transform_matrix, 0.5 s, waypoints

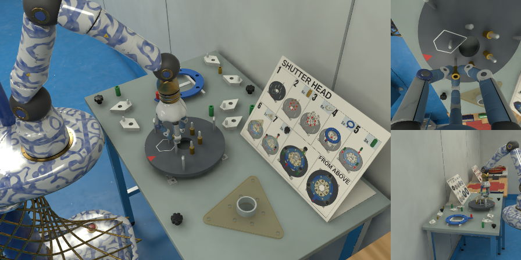R 442 -135 116, 1 -3 -100, 87 -50 2, 9, tips 0 -13 146, 11 5 146, -11 6 146. Base. Camera 278 -1025 994, 18 70 -69, 96 -29 -4
matrix: 0.498 0.867 0.008 0.442 0.867 -0.497 -0.032 -0.135 -0.024 0.023 -0.999 0.116; gripper: 0.009; thumb: 0.000 -0.013 0.146; index: 0.011 0.005 0.146; middle: -0.011 0.006 0.146
base: 0.000 0.000 0.000

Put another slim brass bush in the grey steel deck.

matrix: 0.498 0.867 0.008 0.442 0.867 -0.498 -0.032 -0.135 -0.023 0.023 -0.999 0.084; gripper: 0.000; thumb: 0.000 -0.007 0.143; index: 0.000 0.001 0.140; middle: -0.001 0.001 0.141
